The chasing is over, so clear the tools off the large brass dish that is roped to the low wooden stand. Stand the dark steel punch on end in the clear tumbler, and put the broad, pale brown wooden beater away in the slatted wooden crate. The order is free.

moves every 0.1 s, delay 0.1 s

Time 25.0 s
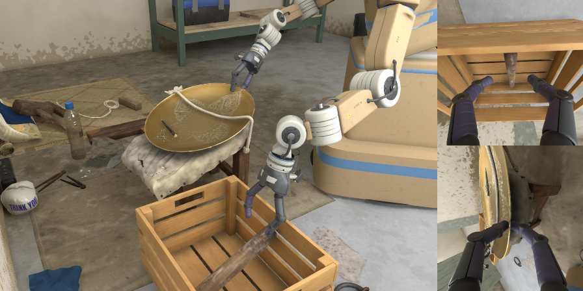C529 R513613563448568449548573548000t500490646i500505646e584557643 L524646427474595484553500415062t500540646i500461647e595577467

L506450505e486503511
L506448504e472501519
L506450503e460498529
L505463504e463495528
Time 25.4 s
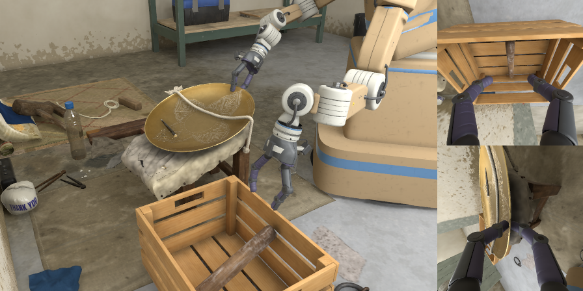C529 R513613563448568449548573548000t500490646i500505646e584558643 L527627428473595483553500415062t500540646i500461647e590579473

L504477504e476496519
L502488503
hold
L500497501
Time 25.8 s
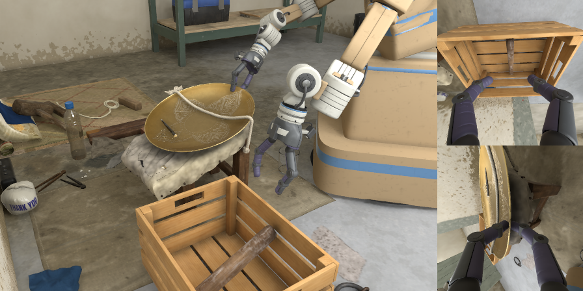C529 R513613563448568449548573548000t500490646i500505646e584557643 L528619429473595484553501415062t500540646i500461647e578578482

hold
L500497501t500494501i500506500
L497496506500502501500t500488501i500512500
L493494512500504502500t500488500i500512500e498503510
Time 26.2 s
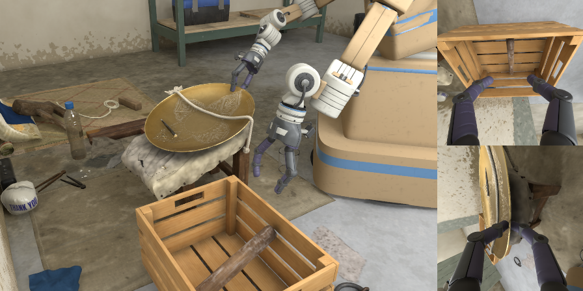C529 R513613563448568449548573548000t500490646i500505646e584557643 L528619430474595484553501415057t500537646i500463647e578578482

L486492523500508503500t500488500i500512500e496505521
L480489533500511504500t500494500i500511500e493505528
L475488541500514505500t500495500i500505500
L472487544500515506500t500499500i500501500
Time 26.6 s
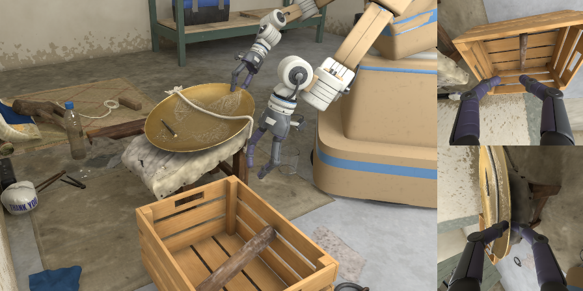C529 R513613563448568449548573548000t500490646i500505646e584557643 L521616440468594488542503409030t500524646i500477647e575579491

L471487545500515506500t500493498i500508497
L472487545500515506500t500499500i500501500
L471489546500516507500t500495499i500508498
L470491546500516507500t500501501i500498501
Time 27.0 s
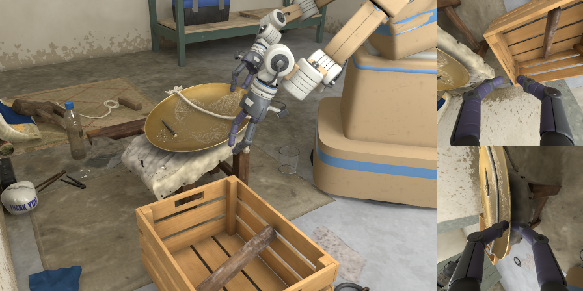C529 R513613563448568449548573548000t500490646i500505646e584557643 L508611459458591496520505402022t500520645i500481646e570577503

L470494547500517507500i500499501
L470496547500517506500
L471498545501516506500
L470500546501516507500
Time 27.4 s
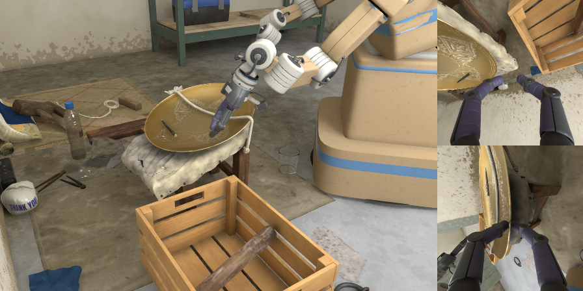C529 R513613563448568449548573548000t500490646i500505646e584557643 L494610479451587507496505400023t500520646i500480647e569577508

L471503545501516507500e507506488
L471505546500516507500e505503484
L471507546500516507500
L472508544501515507500
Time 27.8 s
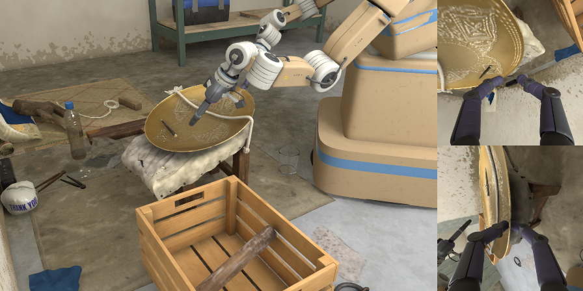C529 R513613563448568449548573548000t500490646i500505646e584557643 L481612499446582519473504404023t500520646i500480647e570578504

L473507541501515506500
L476505536500513506500
L482503526500509505500
L489502516500506504500
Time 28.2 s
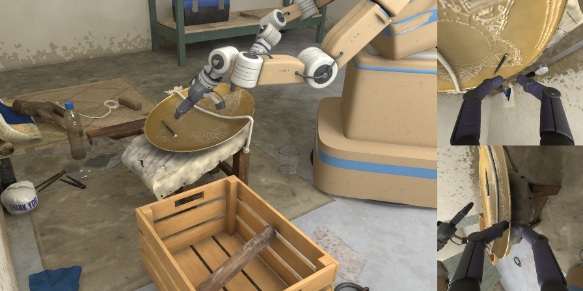C529 R513613563448568449548573548000t500490646i500505646e584557643 L470615516445578530454502411023t500520646i500480647e566574501

L495500507
hold
hold
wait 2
L499503502
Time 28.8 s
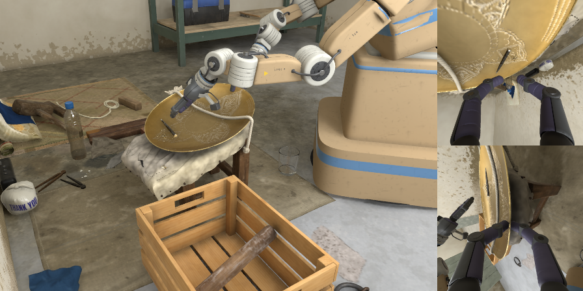C529 R513613563448568449548573548000t500490646i500505646e584557643 L468616518444576532451500413023t500520646i500480647e565573501

L497508504
L495515506501500500500
L494521507
L494521507
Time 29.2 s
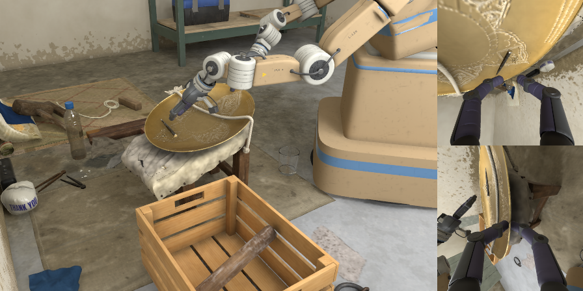C529 R513613563448568449548573548000t500490646i500505646e584557643 L466620520444576533450501413023t500520646i500480647e564572501

L495518506
L497513504
L499509502
L501508502
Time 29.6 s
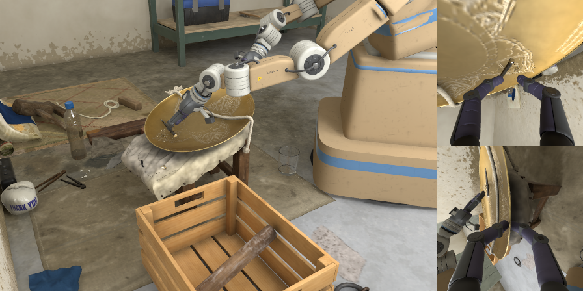C529 R513613563448568449548573548000t500490646i500505646e584557643 L464629522445576533450502413023t500520646i500480647e561569501

L501508502
L501507502
L502505502
hold
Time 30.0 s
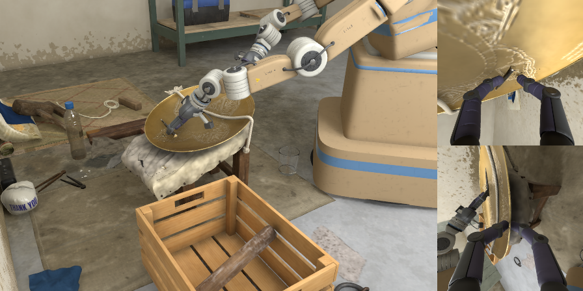C529 R513613563448568449548573548000t500490646i500505646e584557643 L463633523444576533450502413023t500520646i500480647e559567502

L502498501
L502498500500501500500t500495500i500505500
hold
Lt500494500i500505500
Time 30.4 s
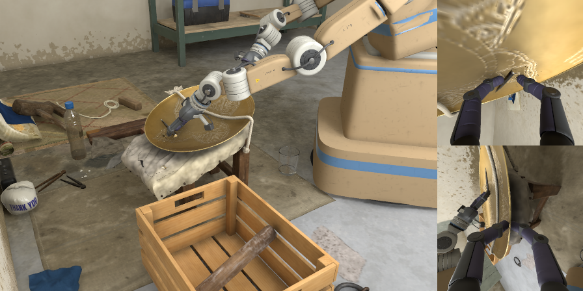C529 R513613563448568449548573548000t500490646i500505646e584557643 L463634523445576534450502414019t500518646i500483647e558565502

L502497501t500495500i500505500
Lt500495500i500505500
Lt500495500i500505500
Lt500495500i500505500
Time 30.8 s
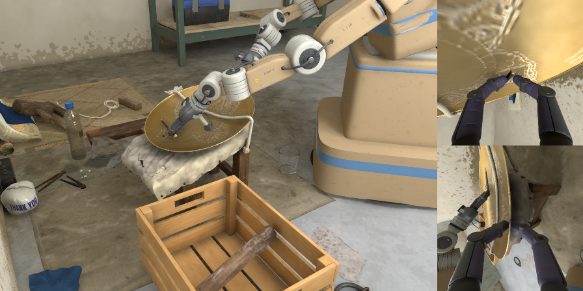C529 R513613563448568449548573548000t500490646i500505646e584557643 L463634523445576534450502414008t500512646i500487647e558565502

Lt500497500i500505500
Lt500497498i500505498
Lt500497498i500505497
Lt500494498i500507497
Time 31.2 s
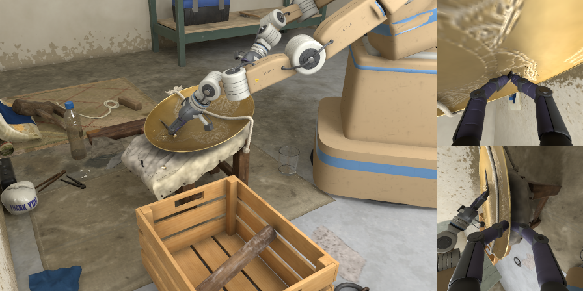C529 R513613562448568449548573548000t500490646i500505646e584557643 L463634523445576534450502414004t500510647i500490648e558565502

hold
hold
hold
hold
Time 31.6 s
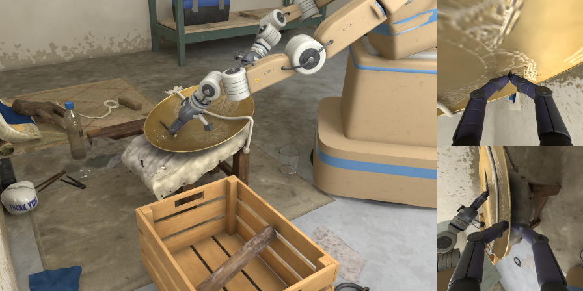C529 R513613562448568449548573548000t500490646i500505646e584557643 L463634523445576534450501414001t500508646i500491647e558565502

Li500507497
Lt500495498i500508497
hold
hold
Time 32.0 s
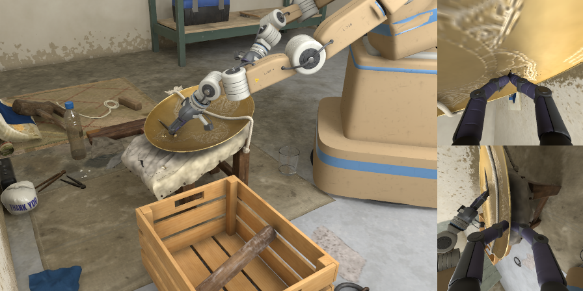C529 R513613562448568449548573548000t500490646i500505646e584557643 L463634523445576534450501414000t500508646i500491646e558565502

hold
hold
hold
hold
